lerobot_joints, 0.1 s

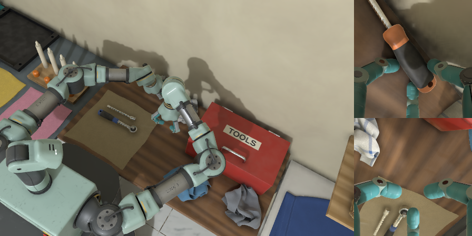R joints 92 33 -74 97 144 -136 -64, 510 -164 128, 0 0 -100, -100 1 0, 34, tips 0 -25 132, 21 12 132, -22 13 132. L joints 89 5 -94 60 -133 78 28, 705 -8 22, 46 -8 -88, 87 -15 47, 40, tips 0 32 147, 27 -15 147, -19 -11 147. Torso joints 239. Base. Camera -85 -412 1232, 49 18 -85, 49 -87 10
{"right_j1.pos": 92.1, "right_j2.pos": 32.7, "right_j3.pos": -73.9, "right_j4.pos": 96.5, "right_j5.pos": 144.4, "right_j6.pos": -135.9, "right_j7.pos": -64.0, "right_grip.pos": 24, "right_thumb_x.pos": 0.0, "right_thumb_y.pos": -25.4, "right_thumb_z.pos": 132.4, "right_index_x.pos": 21.3, "right_index_y.pos": 12.2, "right_index_z.pos": 132.4, "right_middle_x.pos": -21.8, "right_middle_y.pos": 12.8, "right_middle_z.pos": 132.3, "left_j1.pos": 88.7, "left_j2.pos": 5.4, "left_j3.pos": -94.1, "left_j4.pos": 60.1, "left_j5.pos": -132.6, "left_j6.pos": 78.2, "left_j7.pos": 28.3, "left_grip.pos": 28, "left_thumb_x.pos": 0.0, "left_thumb_y.pos": 31.5, "left_thumb_z.pos": 147.2, "left_index_x.pos": 26.7, "left_index_y.pos": -14.6, "left_index_z.pos": 146.6, "left_middle_x.pos": -18.6, "left_middle_y.pos": -11.2, "left_middle_z.pos": 147.3, "t1.pos": 239.5, "forward.pos": 0.0, "left.pos": 0.0, "turn_left.pos": 0.0}

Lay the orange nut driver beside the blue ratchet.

{"right_j1.pos": 92.1, "right_j2.pos": 32.7, "right_j3.pos": -73.9, "right_j4.pos": 96.5, "right_j5.pos": 144.4, "right_j6.pos": -135.9, "right_j7.pos": -64.0, "right_grip.pos": 24, "right_thumb_x.pos": 0.0, "right_thumb_y.pos": -25.4, "right_thumb_z.pos": 132.4, "right_index_x.pos": 21.2, "right_index_y.pos": 12.0, "right_index_z.pos": 132.2, "right_middle_x.pos": -21.9, "right_middle_y.pos": 12.7, "right_middle_z.pos": 132.4, "left_j1.pos": 88.6, "left_j2.pos": 5.3, "left_j3.pos": -94.1, "left_j4.pos": 60.0, "left_j5.pos": -132.6, "left_j6.pos": 78.1, "left_j7.pos": 28.3, "left_grip.pos": 25, "left_thumb_x.pos": 0.0, "left_thumb_y.pos": 31.5, "left_thumb_z.pos": 146.8, "left_index_x.pos": 25.8, "left_index_y.pos": -14.9, "left_index_z.pos": 146.6, "left_middle_x.pos": -13.1, "left_middle_y.pos": -7.7, "left_middle_z.pos": 146.3, "t1.pos": 239.4, "forward.pos": 0.0, "left.pos": 0.0, "turn_left.pos": 0.0}
